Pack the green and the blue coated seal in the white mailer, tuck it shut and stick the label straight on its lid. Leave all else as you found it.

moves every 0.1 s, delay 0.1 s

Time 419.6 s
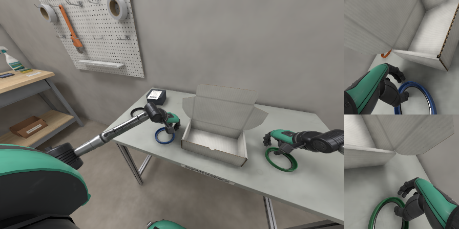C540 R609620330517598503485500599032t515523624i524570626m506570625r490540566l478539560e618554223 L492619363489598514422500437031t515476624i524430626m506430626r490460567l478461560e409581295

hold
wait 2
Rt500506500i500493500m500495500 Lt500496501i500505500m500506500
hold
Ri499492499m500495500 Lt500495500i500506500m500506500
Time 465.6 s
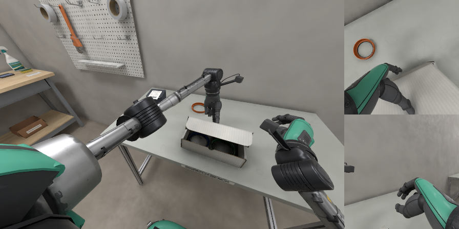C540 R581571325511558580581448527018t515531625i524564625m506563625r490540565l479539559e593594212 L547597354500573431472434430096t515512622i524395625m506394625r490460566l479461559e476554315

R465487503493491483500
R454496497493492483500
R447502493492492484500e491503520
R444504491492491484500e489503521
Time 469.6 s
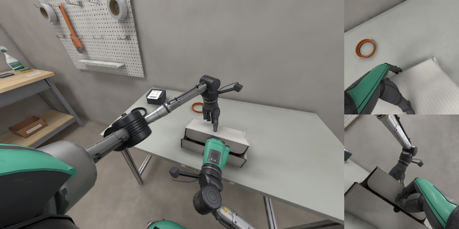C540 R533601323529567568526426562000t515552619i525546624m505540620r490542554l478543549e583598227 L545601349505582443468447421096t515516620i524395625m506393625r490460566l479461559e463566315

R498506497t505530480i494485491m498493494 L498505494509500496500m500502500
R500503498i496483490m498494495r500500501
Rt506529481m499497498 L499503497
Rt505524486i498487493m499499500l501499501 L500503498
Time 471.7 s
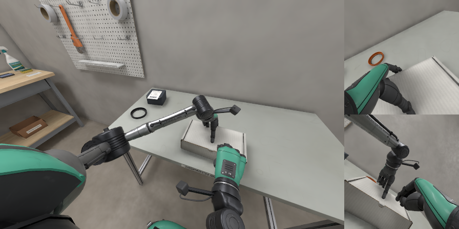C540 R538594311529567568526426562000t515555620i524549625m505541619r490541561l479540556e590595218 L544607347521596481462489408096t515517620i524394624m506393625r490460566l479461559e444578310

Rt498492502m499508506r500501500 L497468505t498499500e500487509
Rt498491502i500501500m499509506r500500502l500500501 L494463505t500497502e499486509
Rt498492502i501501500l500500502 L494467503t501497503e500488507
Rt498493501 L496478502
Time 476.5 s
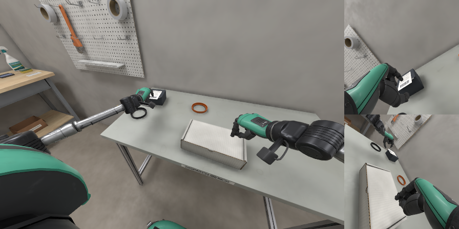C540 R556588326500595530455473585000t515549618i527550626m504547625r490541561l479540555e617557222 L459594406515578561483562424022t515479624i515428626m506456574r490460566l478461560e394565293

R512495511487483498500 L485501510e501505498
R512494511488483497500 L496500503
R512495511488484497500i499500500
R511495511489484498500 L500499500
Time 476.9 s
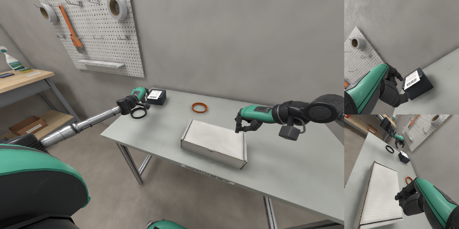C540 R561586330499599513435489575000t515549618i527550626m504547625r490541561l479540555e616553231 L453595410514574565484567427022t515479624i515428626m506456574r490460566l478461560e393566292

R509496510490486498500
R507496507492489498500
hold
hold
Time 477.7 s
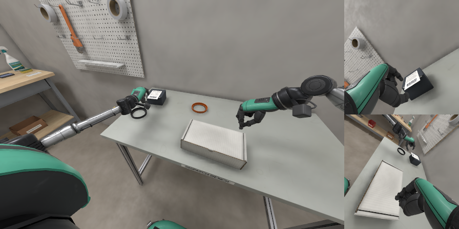C540 R565585333500600500422500563000t515549618i526550626m504547625r490541561l479540555e612551243 L453594410514574565484567427022t515479624i515428626m506456574r490460566l478461560e393566292

hold
L502503503506500498500t500499500i500502500
L505506507512500497500t501491499i501510498m500500499r500500499l500500499
L507510509516500496500t500498500i500503500m499500500r499500500l501500500
L506509510518500496500t500492498i500508498m500500499r500500499l500500499
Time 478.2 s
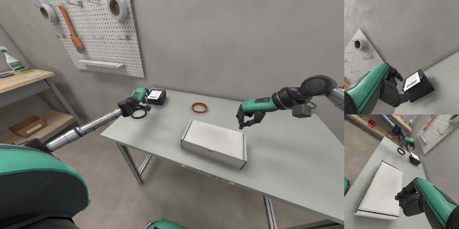C540 R565585333500600500422500563000t515549618i526550626m504547625r490541561l479540555e612551243 L454595412516569571485573433018t515477624i515431625m506456574r490460566l478461560e397573291

L504511510515500497500t499502501i499497501m500500501r500500501l501500500
L502511512511500498500
Ri501500500 L502511513507499498500t500504501m500500501
L505516512503499499500
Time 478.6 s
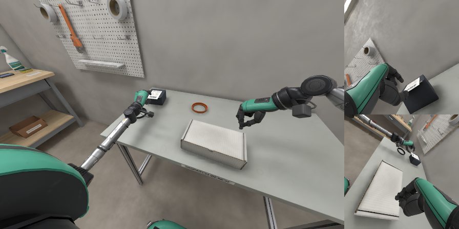C540 R565585333500600500423500563000t515549618i526550626m504547625r490541561l479540555e612551243 L456598417519552583488585449015t515475624i515432625m506457574r490460566l479461559e421596284

L505512512
L503506509
Ri499500500
hold
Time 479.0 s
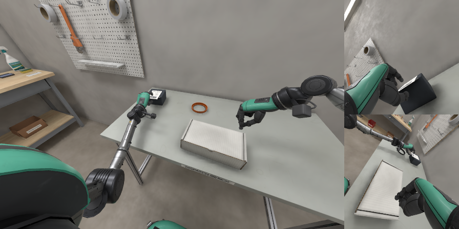C540 R565585333500600500423500563000t515549618i527550626m504547625r490541561l479540555e612551242 L457603422519550585489587451017t515476624i515431626m506457574r490460567l479461559e441599286

hold
Rm501500500
Rm501500500
Rm500501500 Lt500497500i500504500
Rm499500500 Lt500494500i500507500
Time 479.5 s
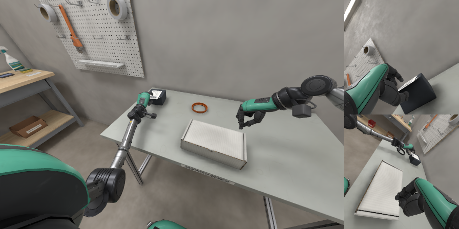C540 R565585333500600500423500563000t515548618i526551626m504547625r490541561l479540555e612551243 L457603422518550585489587451017t515476624i515431626m506457574r490460567l479461559e442599286

Rt494496501
Lt500495500i501507500
Lt500496500i501507500
Lt500496500i501507500
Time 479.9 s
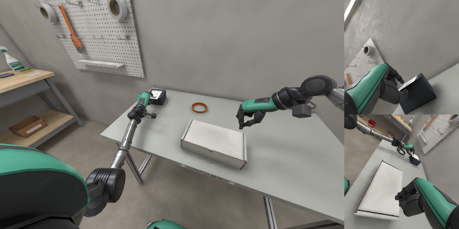C540 R565585333500600500423500563000t514548618i526551626m503546625r490541561l479540555e612551243 L457603422518550585489587451008t515470624i515438626m506457574r490460567l479461559e442599286

Lt500496500i501507500
Ri500499500 Lt500495500i501507499
Rm501500500 Lt500495500
Lt499495500
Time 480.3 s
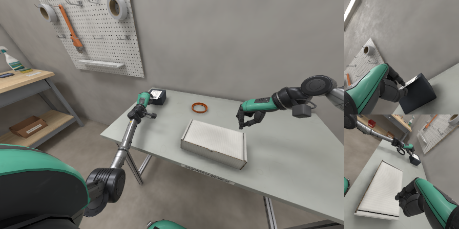C540 R565585333500600500422500563000t514548618i526550626m503546625r490541561l479540555e612551243 L457603422518550585489587451000t515465625i517447626m506457574r490460567l479461559e442599286

Rt494496502 Lt500494500i500501500
Lt500491497i501509497m500500499r500500499
Lt503475489i505526487m500500497r500500497l500500498
R500500500 Lt505462478i509539474l500500497
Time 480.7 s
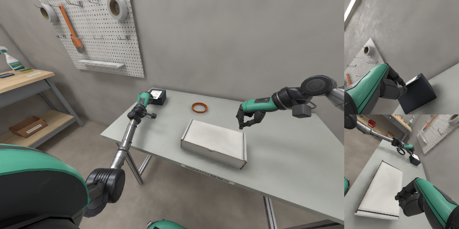C540 R565585333500600500423500563000t515548618i526550626m504547625r490541561l479540555e612551243 L457603422518550585489587451000t515462625i516448626m506457574r490460566l479461559e441599286

Rt494496501 Lt506459474i510541470m500500497r500500497
Lt506459474i510541470m500500497r500500497l501500497
L500501500m500500497r500500497
Ri499499500 L500496499t506460475i510541471m500500497r500500497l501499498
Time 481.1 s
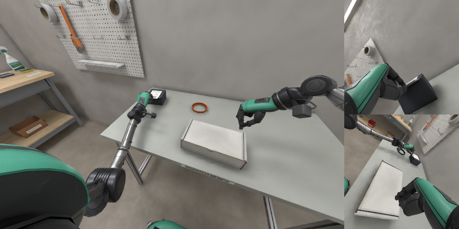C540 R565585333500600500423500563000t515548618i526550626m504547625r490541561l479540555e612551243 L457602422518550585490587452000t516460624i517450625m506456570r490460563l479461556e442599286

L500488498m500500497r500500497l500500498
L499480495502501500500t506461476i510542470m500500497l500500498
L498472491505501499500i510542469m500500497r500499497l500500498e488502493
L497464487509500498500t506464478m500500497e506506490
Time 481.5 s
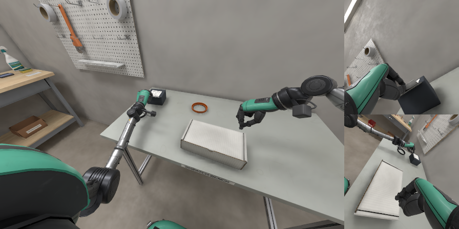C540 R565585333500600500423500563000t515548618i526550626m504547625r490541561l479540555e612551242 L457598421519549585489587452000t515457623i517449625m506456566r490460559l479461553e436599285

L497459485512500497500e518508488
L497464485512500497500i510543468m500499498r499499499l500499499e522507490
L497471489510500498500e519505493
L498483494e512502497
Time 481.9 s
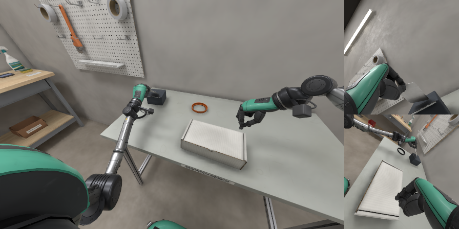C540 R565585333500600500423500563000t515548618i526550626m504547625r490541561l479540555e612551243 L456583416520536591492593465000t514457623i517449625m506456563r490459557l479460552e440602282

Rm500501500 L499493498502500499500r500498499l500499499e506501499
Le503500500
hold
L500499500
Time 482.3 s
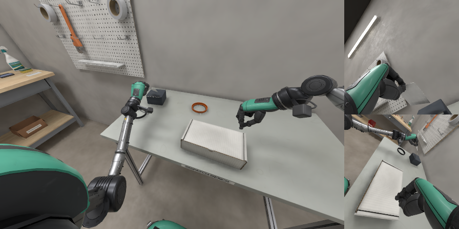C540 R565585333500600500422500563000t515548618i526550626m504547625r490541561l479540555e612551243 L456578414521531593493595470000t514457623i517449625m506455563r490457556l478459551e443602281

Le494500500
Le484499499
Le479498499
Lt508465479i510543468e480497500
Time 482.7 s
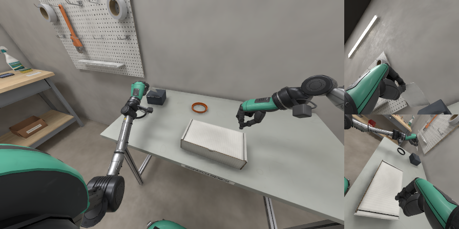C540 R565585333500600500422500563000t515548618i526550626m504547625r490541561l479540555e612551242 L456578414521531593494595470000t514457623i517449625m506455563r490457556l478459551e441602281

Le484498500
Le486498500
Le488498500
Rm499500500 Le490498500
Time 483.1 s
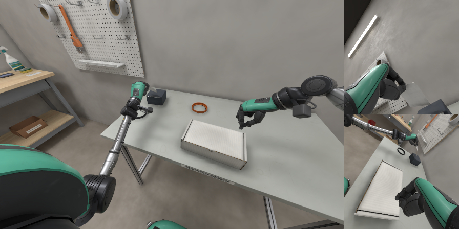C540 R565585333500600500423500563000t515548618i526550626m504547625r490541561l479540555e612551242 L456578414521531593493595470000t514457623i517449625m506455563r490457556l478459551e434601281

Le491498500
Le491498500
Le492497500
Le492497500
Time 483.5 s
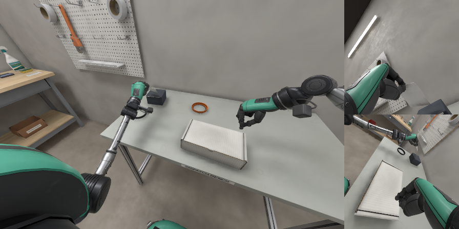C540 R565584333500600500422500563000t514548618i526550626m503547625r490541561l479540555e612551242 L456578414521531593493595469000t514457623i517449625m506455563r490457556l478459551e430600281

Le492497500
L499500499e492498501
Rt495496501m501501500 Le492498501
Le492497501
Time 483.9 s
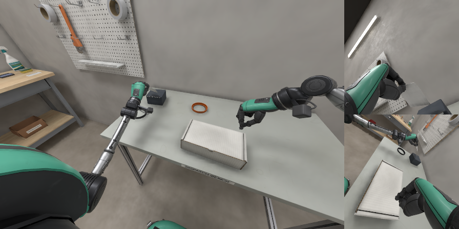C540 R565585333500600500423500563000t514548618i526550626m503547625r490541561l479540555e612551243 L456578414521531593493595469000t514457623i517449625m506455563r490457556l478459551e427599282

L500500500e492496502
Le491496502
L499500500500499500500e489495502
Ri501500500 Le488494502
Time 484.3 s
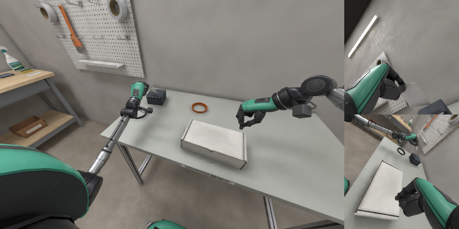C540 R565585333500600500423500563000t515548618i526550626m504547624r490541561l479540555e612551243 L456578414521531593493595470000t514457623i517449625m506455563r490457556l478459551e423598282

Lt509466479i511544467e486493503
L506500493500500499500
L518500481501501498500
Ri499500500 L530499469501502496500
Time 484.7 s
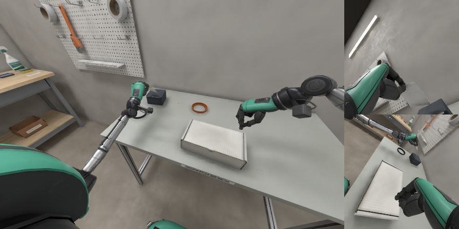C540 R565585333500600500423500563000t515548618i527550626m504547624r490541561l479540555e612551242 L456578414520531593494595470000t515457623i517449625m506455563r490457556l478459551e420596282

L536500462501502496500e528521468
L538499459501502496500
L538499459502502495500
L538500459502502495500
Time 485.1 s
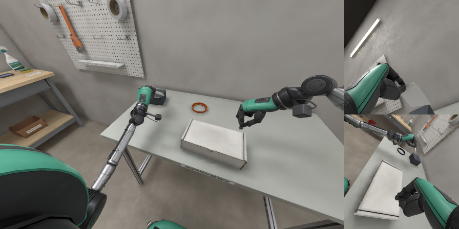C540 R565585333500600500422500563000t515548618i526551626m504547624r490541561l479540555e612551243 L470578400524529593498596471000t515457623i517449625m506455563r490457556l478459551e431605270

L538500459501502495500
L539500458501502496500
L539500458501503496500e512503470
L539500459502503495500
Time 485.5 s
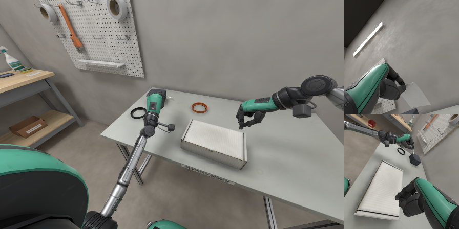C540 R565585333500600500422500563000t515548618i526551626m504547624r490541561l479540555e612551242 L485578383528526593503596473000t515457623i517449625m506455563r490457556l478459551e442609255

L538500459501502495500
L539500459501502495500
L539500459501503495500e501498481
L539500459502503496500e490499491
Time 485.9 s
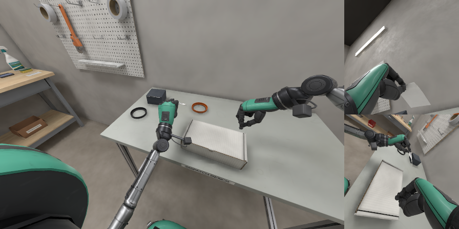C540 R565584333500600500422500563000t515548618i526551626m504547624r490541561l479540555e612551242 L501578366532522592509596474000t515457623i517449625m506455563r490457556l478459551e447608244

L538501459502502496500e485499500
L538501459501502496500t509466480e485500507
L539501459501503495500e488501513
L539504461501503496500e492502519
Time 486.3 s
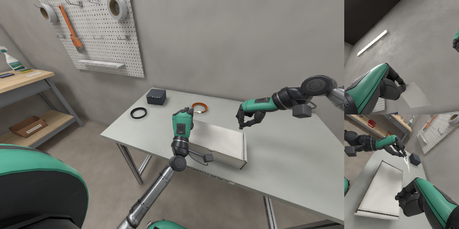C540 R565585333500600500422500563000t515548618i526551626m504547624r490541561l479540555e612551243 L517578349536518592514596476000t515457623i517449625m506455563r490457556l478459551e443608242

L537508464501502497500e496501524
L533515469e499500526
L528519476500501499500e504500522
L520517485e506500513
